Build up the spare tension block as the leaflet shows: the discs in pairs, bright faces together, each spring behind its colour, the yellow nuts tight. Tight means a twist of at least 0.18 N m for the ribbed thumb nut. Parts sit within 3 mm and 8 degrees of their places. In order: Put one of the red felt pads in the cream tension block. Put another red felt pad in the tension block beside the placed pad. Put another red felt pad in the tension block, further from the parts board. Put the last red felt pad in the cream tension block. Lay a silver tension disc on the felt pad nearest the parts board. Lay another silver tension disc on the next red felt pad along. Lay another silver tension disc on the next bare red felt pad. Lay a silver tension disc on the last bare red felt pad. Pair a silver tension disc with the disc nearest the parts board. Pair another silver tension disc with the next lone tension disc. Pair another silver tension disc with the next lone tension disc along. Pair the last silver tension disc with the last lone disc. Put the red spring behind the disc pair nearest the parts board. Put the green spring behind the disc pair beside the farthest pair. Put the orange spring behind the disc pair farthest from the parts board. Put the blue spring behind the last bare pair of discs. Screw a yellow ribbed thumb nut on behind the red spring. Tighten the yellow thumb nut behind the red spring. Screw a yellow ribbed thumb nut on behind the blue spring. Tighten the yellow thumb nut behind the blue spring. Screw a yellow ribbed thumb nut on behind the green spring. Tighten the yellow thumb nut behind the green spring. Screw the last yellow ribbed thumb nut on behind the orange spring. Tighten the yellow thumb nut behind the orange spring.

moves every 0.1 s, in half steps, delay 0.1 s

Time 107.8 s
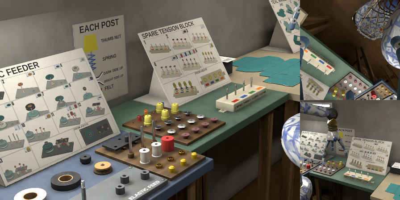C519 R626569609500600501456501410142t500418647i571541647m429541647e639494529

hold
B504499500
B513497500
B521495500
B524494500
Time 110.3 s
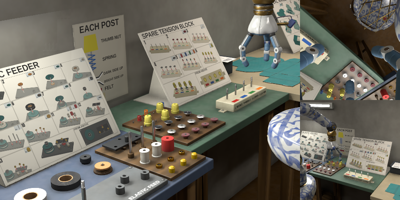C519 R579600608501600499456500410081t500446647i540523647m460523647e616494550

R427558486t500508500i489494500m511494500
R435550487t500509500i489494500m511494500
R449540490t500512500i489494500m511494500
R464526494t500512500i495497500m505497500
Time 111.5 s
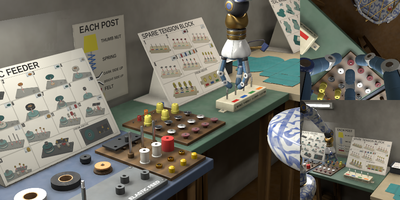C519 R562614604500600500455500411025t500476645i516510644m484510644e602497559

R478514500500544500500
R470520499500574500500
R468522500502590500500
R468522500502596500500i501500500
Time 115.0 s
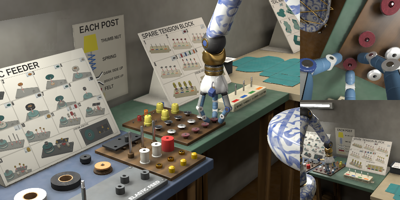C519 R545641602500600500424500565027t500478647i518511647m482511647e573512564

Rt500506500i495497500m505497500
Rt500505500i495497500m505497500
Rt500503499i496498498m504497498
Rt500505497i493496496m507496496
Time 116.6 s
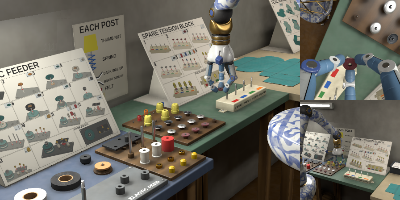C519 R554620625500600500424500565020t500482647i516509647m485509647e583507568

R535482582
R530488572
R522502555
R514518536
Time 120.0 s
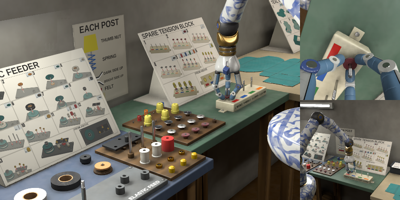C519 R561635644500600500424500565021t500481647i516509647m484509647e578519585

R500480500t500498500i502501500m498501500
R500470500t500497500i502501500m498501500e502490484
R500460500t500494500i505503500m495503500
R496454496m495503500
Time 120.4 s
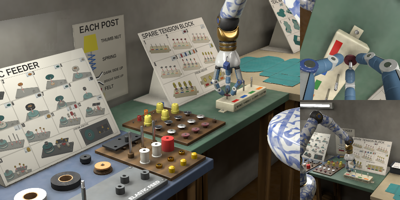C519 R561629643500600500424500565027t500477647i519510647m482511647e579516582

R490454483t500497500
R482462462
R472480443
R464496428
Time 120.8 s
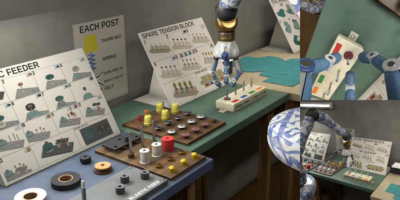C519 R557622636500600500424500565035t500474647i522512647m478513647e581511574

R459506417
R456510410
R454512406
R454514404
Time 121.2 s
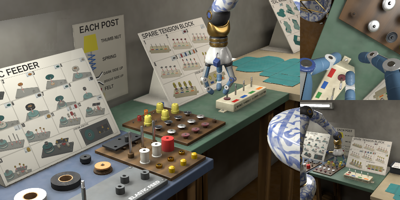C519 R548623616500600501424500565035t500474647i522512647m478513647e580507564

R456514408
R459512417
R466516428
R472520441
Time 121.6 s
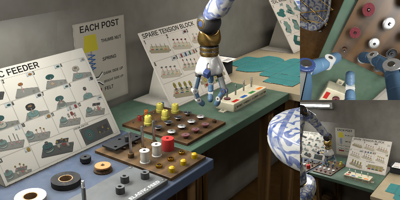C519 R539627598500600500424500565035t500474647i522512647m478513647e578506556

R480528462
R490530479
R497526492
R500518498
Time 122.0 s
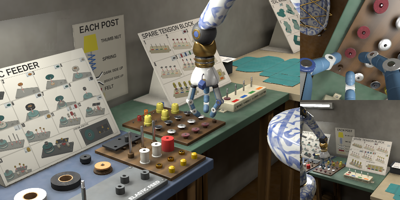C519 R536633592500600500424500565035t500474647i522512647m478513647e574509555

hold
R500502500
hold
hold
R500504500
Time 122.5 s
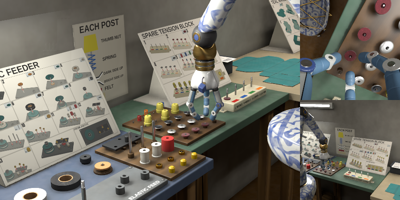C519 R536634592500600500424500565035t500474647i522512647m478513647e574509556

R500510500
R500518500e484510498
R500524500e482512500
R498522498
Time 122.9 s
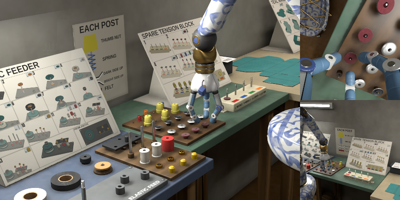C519 R536638592500600500424500565035t500474647i522512647m478513647e571511556

R500520500
R500514500
R500508500
hold
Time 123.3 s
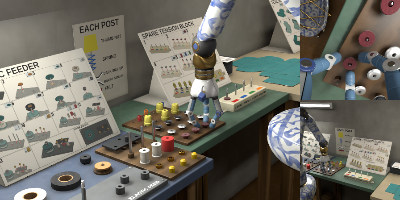C519 R536641592500600500424500565035t500474647i522512647m478513647e569513557

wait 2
Rt500506500i494497500m505497500
hold
Rt500506499m506496499
Rt500506499i494497499m506496499
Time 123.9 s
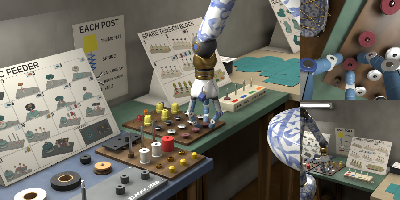C519 R536641592500600500424500565026t500479647i518510647m482511647e569513557

Rt500505500i494497500m505497500
Rt500499500i498499499m501499499
Rt500502498i495497497m505497497
Rt500504498i494496496m507496496
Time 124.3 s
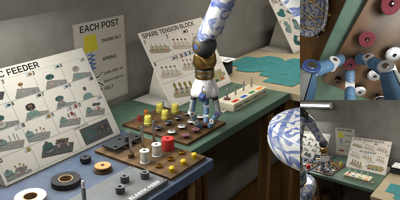C519 R536641592500600500424500565021t500481647i516509648m484509647e569513557

R500498500t500505498m506497497
R500492500
R500480500
R500470500
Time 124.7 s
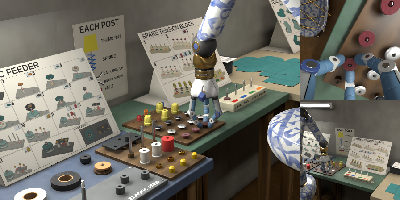C519 R536640592500600500424500565020t500481646i515508647m484509646e570512556

R504460504
R507450513
R515448528
R525452547
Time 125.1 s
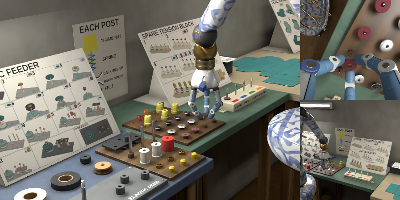C519 R537632593500600500424500565020t500481646i515508647m484509646e575508555

R535462564
R544474577
R547482586
R548484588
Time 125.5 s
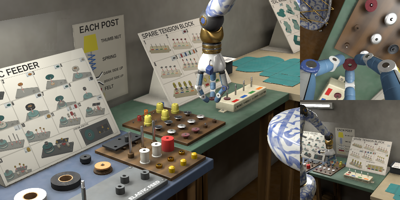C519 R546623609500600500424500565020t500482646i515508647m484509646e581506561

R548486588
R548486588
R550486588
R550486588
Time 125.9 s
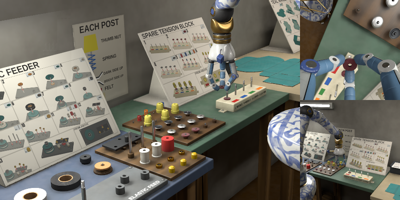C519 R556620628500600500424500565020t500482646i515508647m484509646e583508571

R547486584
R542488577
R539492569
R533500560e498522536
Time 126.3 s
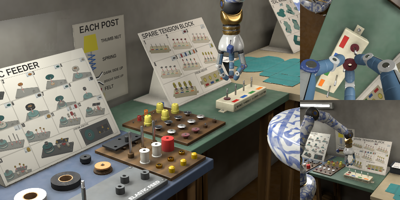C519 R566617646500600499424500565020t500482646i515508647m484509646e585512581

R525510545
R515522526
R507524511
R502520502
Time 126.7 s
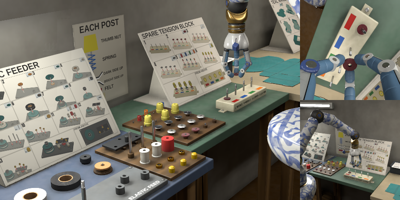C519 R571620654500600500424500565020t500482646i515508647m484509646e584516586

R500512500i495498498
hold
hold
R498500500
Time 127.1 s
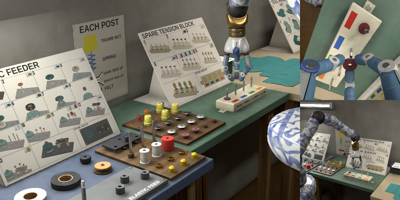C519 R571622655500600500424500565020t500482646i515509647m484509646e584516587

hold
R498502500
R498504498
R498508498
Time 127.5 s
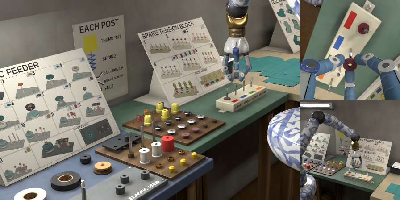C519 R571623655500600500424500565020t500482646i515509647m484509646e583517587

R498510498
R500514500
R500516500
R500516500
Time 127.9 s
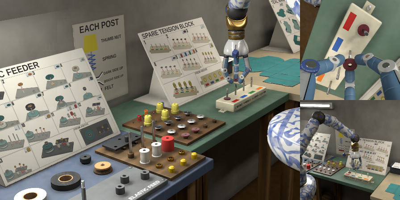C519 R570625654500600500424500565020t500482646i515509647m484509646e583518588

R500512500
R500508500
R500508500
R500512500
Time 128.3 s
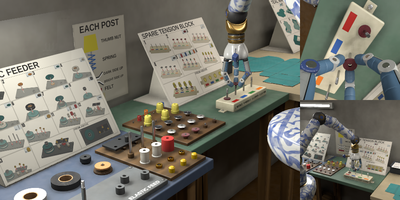C519 R570628654500600500424500565020t500482646i515509647m484509646e582519589

R500516500
R500518500
R500520500
R500520500
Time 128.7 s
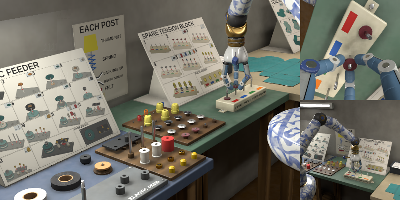C519 R570632654500600500424500565020t500482646i515509647m484509646e582521590

R500520500
R500516500
R500512500
hold
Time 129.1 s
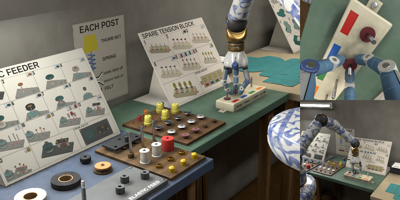C519 R570636654500600500424500565020t500482646i515509647m484509646e581522592

hold
Rt500503498i496498498m504498498
R500498500t500501500i499499500m501499500
R500494500t500499500i501500500m499500500
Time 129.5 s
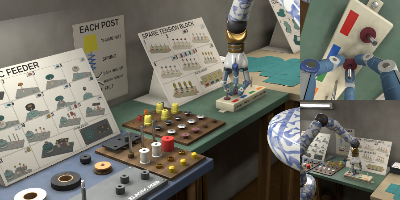C519 R570636654500600500424500565020t500482646i515509647m484509646e581522592

R500488500t500498500i501501500m499501500
R500478500t500498500i502501500m498501500
R500468500t500497500i502501500m498501500
R500460500t500495500i505503500m496503500
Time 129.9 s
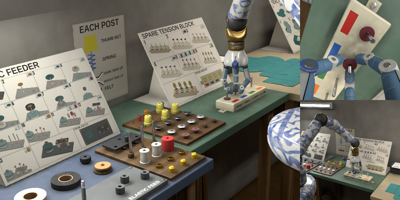C519 R570632654500600500424500565024t500479646i517510647m482510647e582520590

R498452498t500496500m496503500
R490454481
R476460461
R465478440
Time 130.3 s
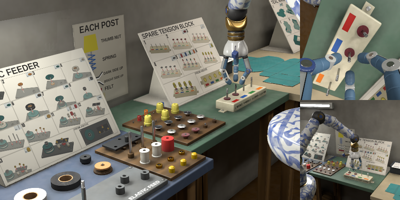C519 R569623652500600500424500565034t500475646i521512647m478512647e583514584

R458494427
R451504418
R448508412e484482448
R446508407e484484446
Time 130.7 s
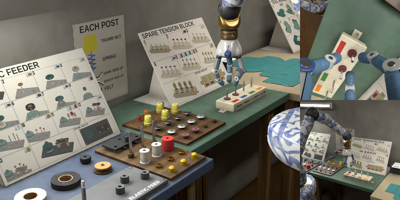C519 R559622635500600501424500565034t500475646i522512647m478513647e581509572

R444508405
R446510407
R444510407
R444510405
